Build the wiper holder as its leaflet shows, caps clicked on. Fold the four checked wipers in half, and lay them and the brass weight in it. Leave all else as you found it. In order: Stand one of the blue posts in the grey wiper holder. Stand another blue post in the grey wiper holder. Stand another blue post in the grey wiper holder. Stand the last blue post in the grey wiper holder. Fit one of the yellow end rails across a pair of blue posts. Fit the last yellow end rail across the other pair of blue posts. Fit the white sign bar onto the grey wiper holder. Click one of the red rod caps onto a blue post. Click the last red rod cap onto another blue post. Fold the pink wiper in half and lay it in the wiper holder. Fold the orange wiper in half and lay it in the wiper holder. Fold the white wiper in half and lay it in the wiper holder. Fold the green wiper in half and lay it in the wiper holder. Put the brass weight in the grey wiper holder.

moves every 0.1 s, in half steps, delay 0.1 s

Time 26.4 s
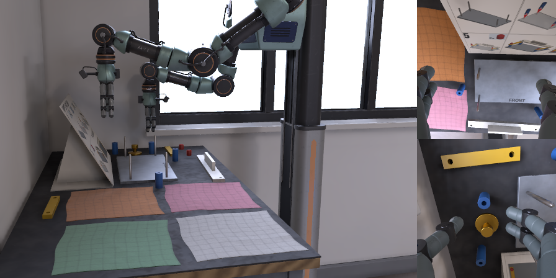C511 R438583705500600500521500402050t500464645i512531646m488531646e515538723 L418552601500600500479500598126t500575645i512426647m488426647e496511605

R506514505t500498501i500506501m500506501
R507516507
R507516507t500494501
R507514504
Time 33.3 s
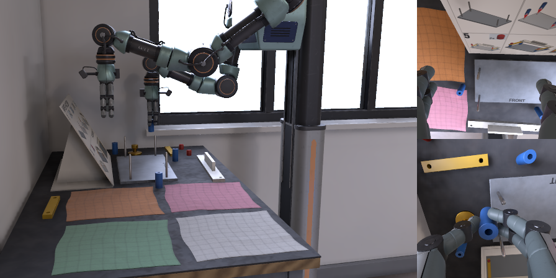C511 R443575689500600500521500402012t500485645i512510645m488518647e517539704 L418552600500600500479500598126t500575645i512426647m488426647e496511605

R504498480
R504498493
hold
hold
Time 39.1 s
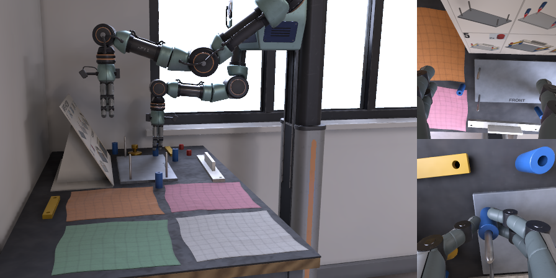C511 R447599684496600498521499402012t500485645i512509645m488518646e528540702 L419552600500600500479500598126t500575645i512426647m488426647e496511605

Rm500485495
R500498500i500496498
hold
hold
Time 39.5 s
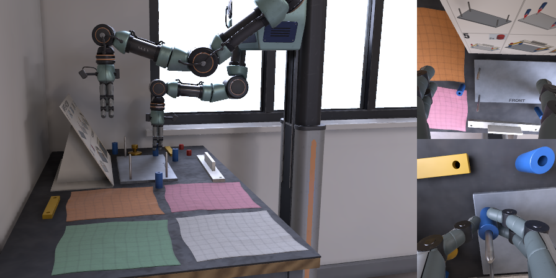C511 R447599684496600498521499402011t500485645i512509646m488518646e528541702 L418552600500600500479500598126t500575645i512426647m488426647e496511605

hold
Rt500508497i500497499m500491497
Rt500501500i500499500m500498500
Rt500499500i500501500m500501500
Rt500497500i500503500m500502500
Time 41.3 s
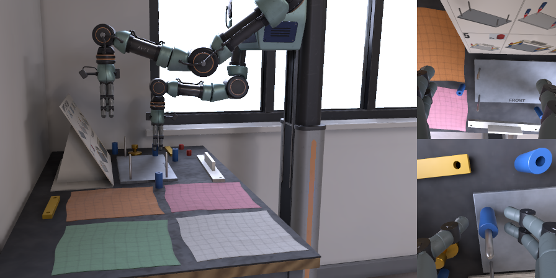C511 R447597684496600498521499402047t500467646i512531647m488531647e528540702 L418552601500600500479500598126t500575645i512426647m488426647e496511605

R500440500
R500430500
R497430503
R485442511
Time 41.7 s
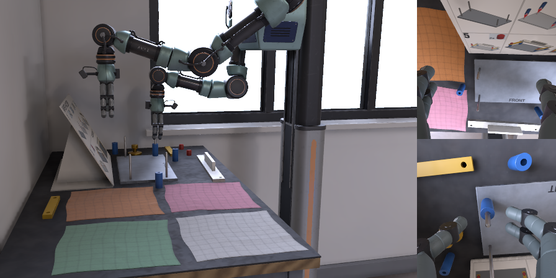C511 R447585684496600498521499402050t500466645i512533647m488533647e527540701 L418552601500600500479500598126t500575645i512426647m488426647e496511605

R470462519500500497500
R452480530
R443494537503502497500
R436500542
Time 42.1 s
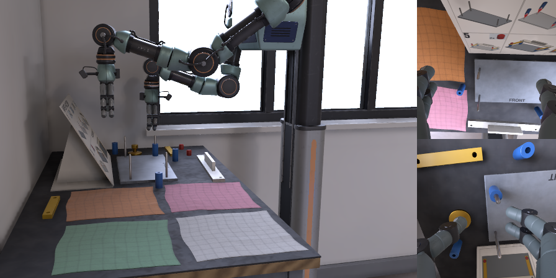C511 R440578689497600498521498402050t500466645i512533647m488533647e519540705 L418552600500600500479500598126t500575645i512426647m488426647e496511605

R436500542501500499500
R436500542500500497500
R437500541
R438504536501500499500
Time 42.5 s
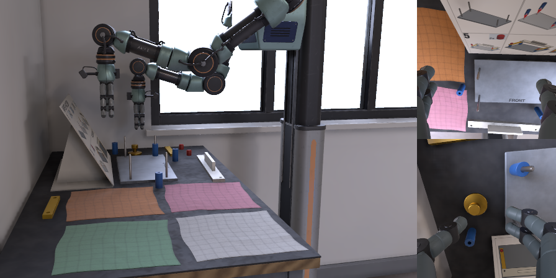C511 R426579697500600499520499402050t500466645i512533647m488533647e505536713 L418552601500600500479500598126t500575645i512426647m488426647e496511605

R438510531
R440522519
R440530511
R444534503
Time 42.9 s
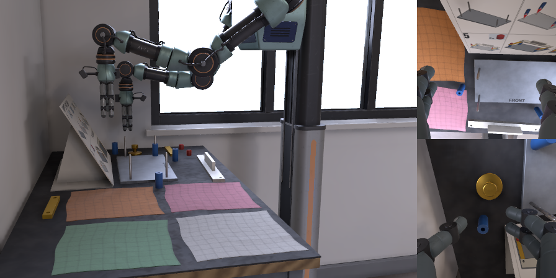C511 R413583703501600499521499402050t500466645i512533647m488533647e493531716 L418552601500600500479500598126t500575645i512426647m488426647e496511605

R449534500
R462530498
R472522499
R486510498
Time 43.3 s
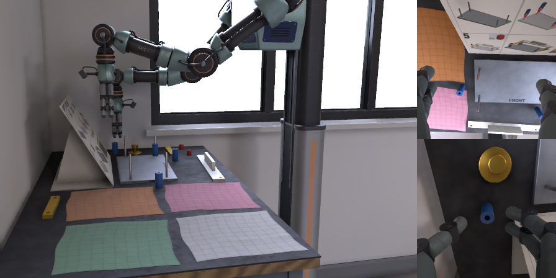C511 R403590704501600499521499402050t500466645i512533647m488533647e483524714 L418552601500600500479500598126t500575645i512426647m488426647e496511605

hold
hold
hold
hold
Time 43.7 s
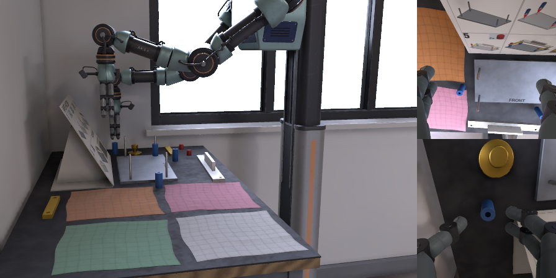C511 R402591703500600499521499402050t500466645i512533647m488533647e481522713 L418552601500600500479500598126t500575645i512426647m488426647e496511606

hold
R501504501t500505500i500495500m500495500
R501514501
R503522500i500495500m500495500
R503528497t500501500i500498500m500499500
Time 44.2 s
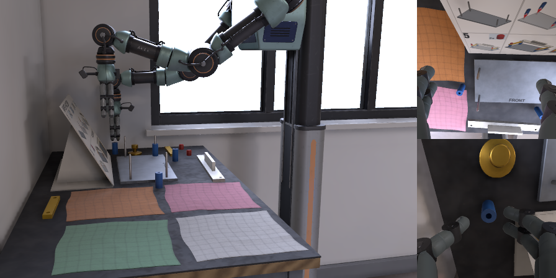C511 R402593704500600499521499402042t500470645i512529647m488529647e480522713 L418552601500600500479500598126t500575645i512426647m488426647e496511605

R501532499t500507499i500495499m500495499
R500530500t500502500i500498500m500498500
R501524499t500508498i500493498m500493498
R503518500t500499500i500501500m500500501
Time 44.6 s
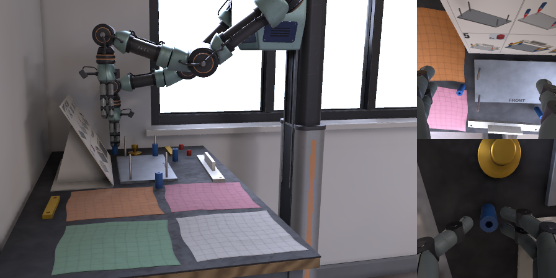C511 R401600704500600499521499402035t500474645i512526646m488526646e478520711 L418552601500600500479500598126t500575645i512426647m488426647e496511605

R503508500
Rt500497501i500503501m500503501
hold
hold
hold
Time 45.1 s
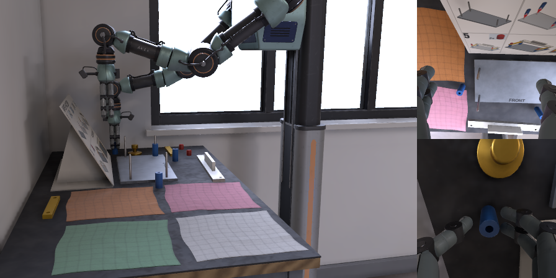C511 R401602704500600499521499402036t500473645i512526647m488526647e477519711 L418552601500600500479500598126t500575645i512426647m488426647e496511605

hold
Rt500504500i500495500m500495500
hold
Rt500504500i500495500m500495500
Rt500504500i500495500m500495500
Rt500504500i500495500m500495500
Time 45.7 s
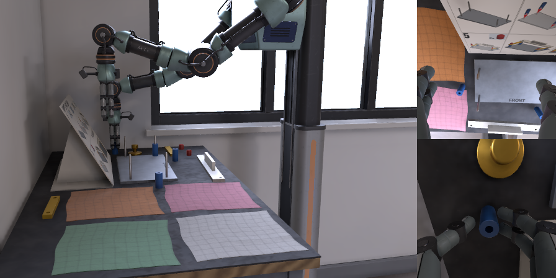C511 R401602703500600499521499402027t500477645i512522647m488521647e477519711 L418552601500600500479500598126t500575645i512426647m488426647e496511605

Rt500504500i500495500m500495500
Rt500504500i500495500m500495500
Rt500504500i500495500m500495500
Rt500499500i500495500m500499500
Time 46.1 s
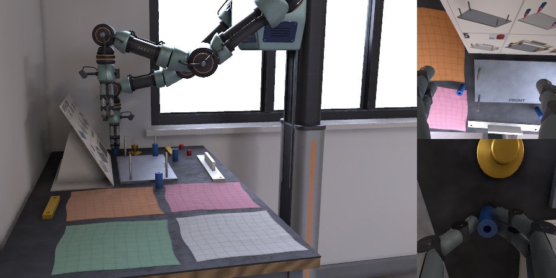C511 R401602703500600499521499402018t500481645i512516647m488517647e477519711 L418552601500600500479500598126t500575645i512426647m488426647e496511605

Rt500499500i500495500
Rt500506498i500496498m500494498
Rt500513496i500494497m500490497
Rt500514495i500494497
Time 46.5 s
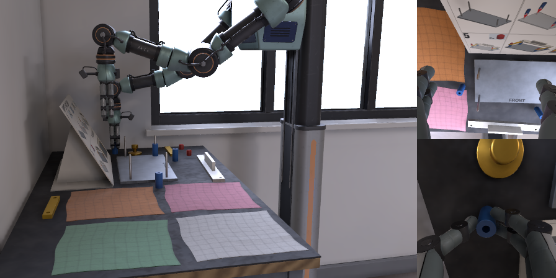C511 R401602703500600499521499402016t500481645i512513647m488515647e477519711 L418552601500600500479500598126t500575645i512426647m488426647e496511605

Rm500491497
Rt500511496i500492497m500490496
hold
hold
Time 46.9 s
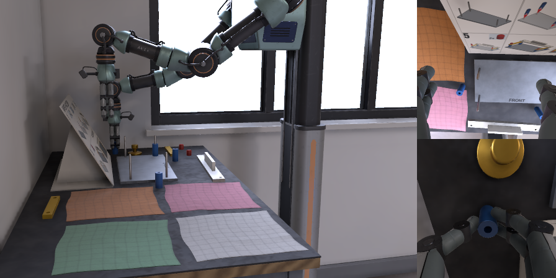C511 R401602704500600499521499402014t500483645i512514646m488515647e477519711 L418552601500600500479500598126t500575645i512426647m488426647e496511605

R504482498
R504466498
R504448498
R504434498
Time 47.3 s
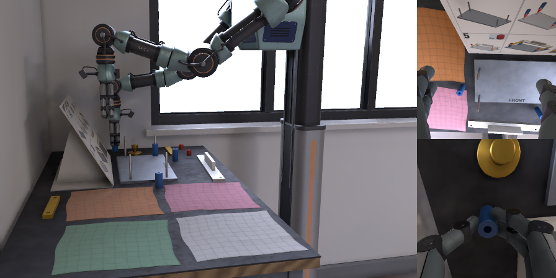C511 R401598703500600499521499402014t500483645i512514646m488515647e479520711 L418552601500600500479500598126t500575645i512426647m488426647e496511605

R505424497
R508422494t500512496i500491497m500489496
R512432484t500514494i500490496m500488495
R515442474t500515494i500489496m500487495
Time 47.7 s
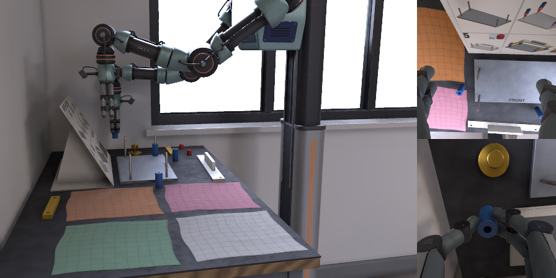C511 R402583703500600499521500402014t500483645i512513646m488515647e482523713 L418552601500600500479500598126t500575645i512426647m488426647e496511605

R522456460
R527468449
R532482437
R534490431
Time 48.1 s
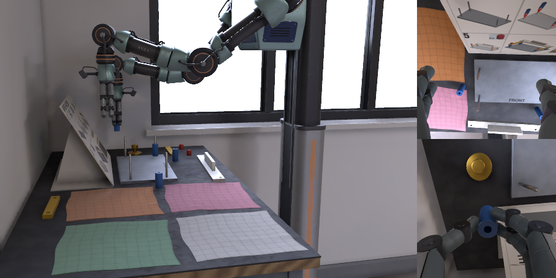C511 R406575694500600499521499402013t500483645i512513646m488515647e484525709 L418552601500600500479500598126t500575645i512426647m488426647e496511605

R536498430
R532498434
R527498446
R520498462
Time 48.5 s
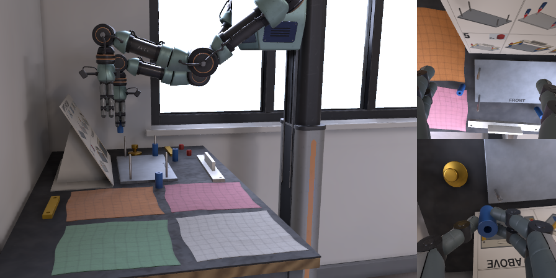C511 R412575680500600499521500402013t500483645i512513646m488515647e489527700 L418552600500600500479500598126t500575645i512426647m488426647e496511605

R513498479
hold
hold
hold
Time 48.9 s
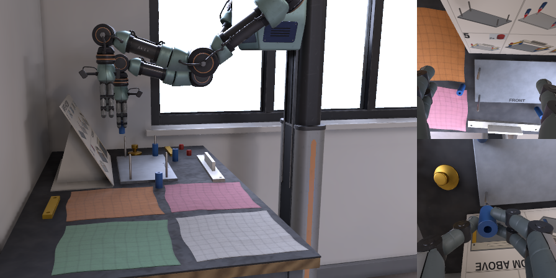C511 R414575676500600500521500402013t500483645i512513646m488515647e491528696 L418552600500600500479500598126t500575645i512426647m488426647e496511605

hold
R504498501
R509500502
R514502502
R516502503501500501500
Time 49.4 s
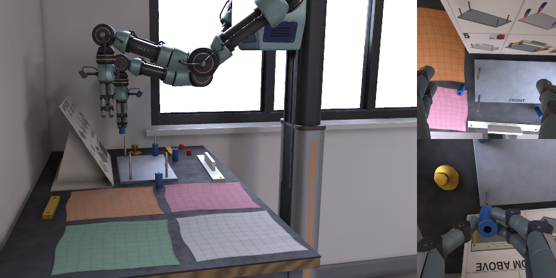C511 R415575677500600499521499402013t500483645i512513646m488515647e492528696 L418552600500600500479500598126t500575645i512426647m488426647e496511605

R514502502
R510500501500500503500
R507500498
hold
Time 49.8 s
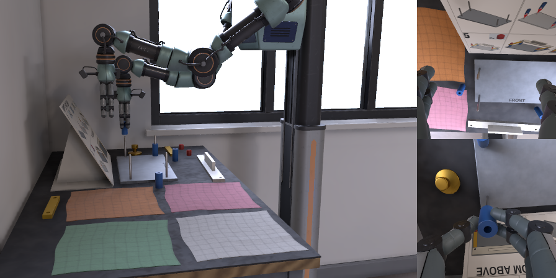C511 R417576677499600500521500402013t500483645i512513646m488515647e495530696 L418552601500600500479500598126t500575645i512426647m488426647e496511605

R503498500
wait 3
R503500500
R503504500
R503508500
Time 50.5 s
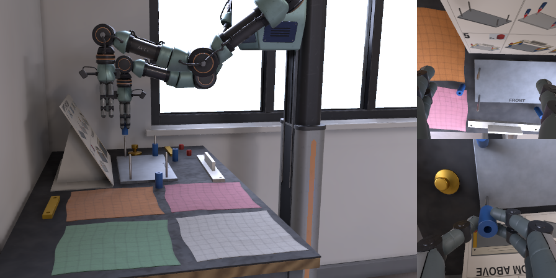C511 R417576677499600500521500402013t500483645i512513646m488515647e495530696 L418552600500600500479500598126t500575645i512426647m488426647e496511605

R503510500
R503510500
R503510500
R503510500
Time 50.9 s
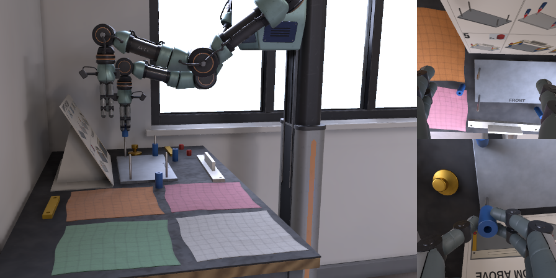C511 R417578677499600500521500402013t500483645i512513646m488515647e495530696 L418552600500600500479500598126t500575645i512426647m488426647e496511605

R503510500
R501510501
R501510501
R503510500
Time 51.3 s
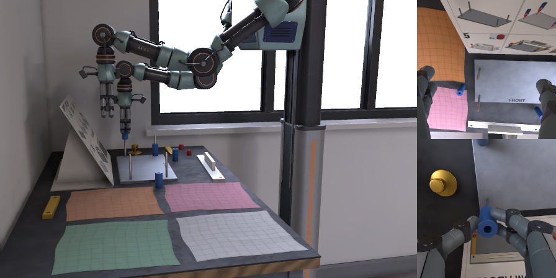C511 R417581677499600500521500402013t500483645i512513646m488515647e496530696 L418552600500600500479500598126t500575645i512426647m488426647e496511605

R503510500
R503510500
R503510500
R503510500
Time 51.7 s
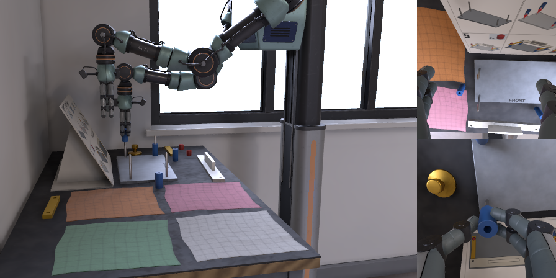C511 R417583677499600500521500402013t500483645i512513646m488515647e496530696 L418552600500600500479500598126t500575645i512426647m488426647e496511605

R503510500
R503510500
R503510500
R503510500
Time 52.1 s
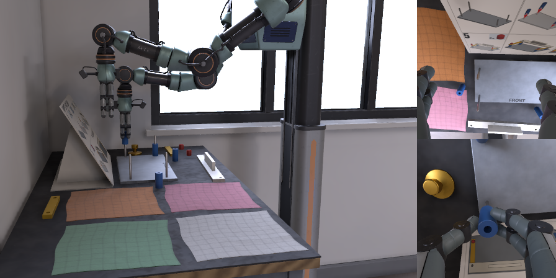C511 R417586677499600500521500402013t500483645i512513646m488515647e496530697 L418552600500600500479500598126t500575645i512426647m488426647e496511605

R503510500
R503510500
R503510500
R503510500
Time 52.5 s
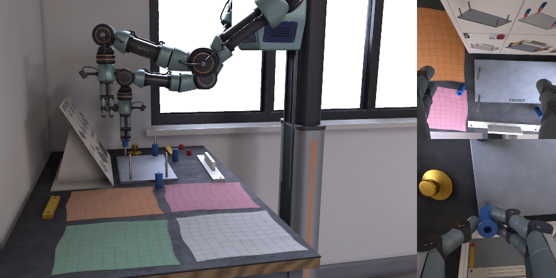C511 R417588677499600500521500402013t500483645i512513646m488515647e496531697 L418552600500600500479500598126t500575645i512426647m488426647e496511605

R503510500
R503510500
R503510500
R503510503
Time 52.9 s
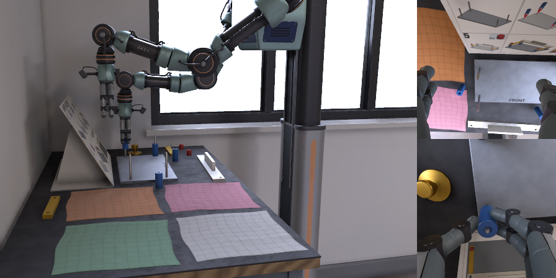C511 R417591677499600500521500402013t500483645i512513646m488515647e496530697 L418552600500600500479500598126t500575645i512426647m488426647e496511605

R503510503
R503510500
R503510500
R503510500
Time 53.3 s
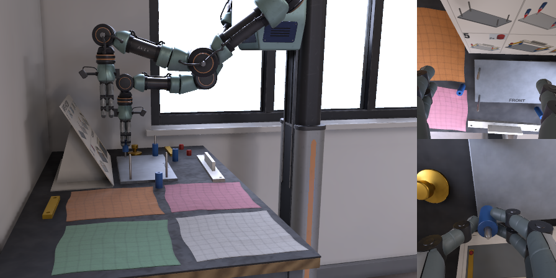C511 R417594677499600500521500402013t500484645i512513646m488515647e496530697 L418552600500600500479500598126t500575645i512426647m488426647e496511605

R503510500
R503510500
R503510500
R503508500
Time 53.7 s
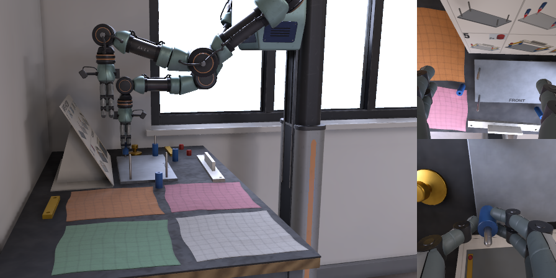C511 R417596677499600500521500402013t500483645i512513646m488515647e495530697 L418552601500600500479500598126t500575645i512426647m488426647e496511605

R503508500
R503510500
R503510500
R503510500
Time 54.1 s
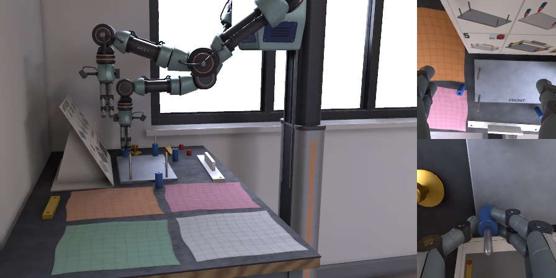C511 R417599677499600500521500402013t500483645i512513646m488515647e495530697 L418552601500600500479500598126t500575645i512426647m488426647e496511605

R504508501
R503498500
hold
hold
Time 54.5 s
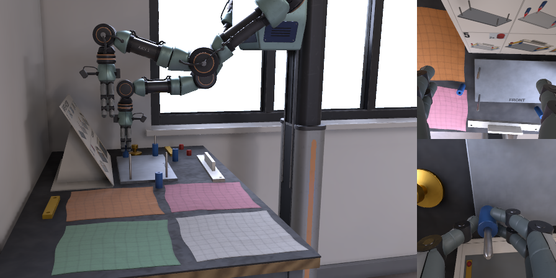C511 R417599677498600500521500402013t500483645i512513646m488515647e495530697 L419552600500600500479500598126t500575645i512426647m488426647e496511605

R503498500
hold
hold
Rt500511496i500492497m500490496
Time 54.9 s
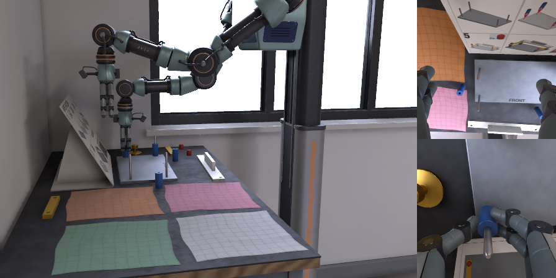C511 R417599677499600500521500402015t500483645i512514646m488515647e495530697 L418552600500600500479500598126t500575645i512426647m488426647e496511605

Rt500504499i500497499m500496499
Rt500499500i500501500m500501500
Rt500498500i500502500m500502500
Rt500497500i500503500m500503500
Rt500496500i500504500m500504500
Rt500488500i500514500m500513500
Ri500514500m500513500
hold
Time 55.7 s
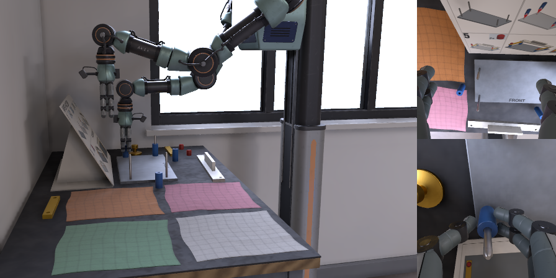C511 R417599677499600500521500402026t500477645i512519647m488521647e495530697 L418552600500600500479500598126t500575645i512426647m488426647e496511605

hold
hold
hold
R501496501t500497500i500503500m500502500
R503482500
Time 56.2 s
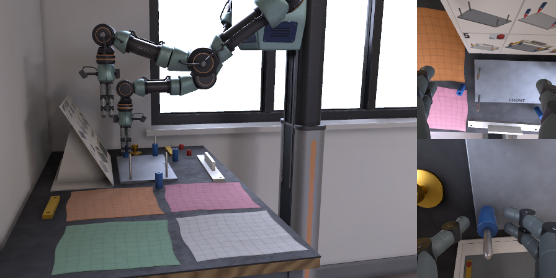C511 R417599677499600500521500402045t500469645i512530647m488531647e495530697 L418552601500600500479500598126t500575645i512426647m488426647e496511605

R503466500
R503446500
R503434500
R503428500
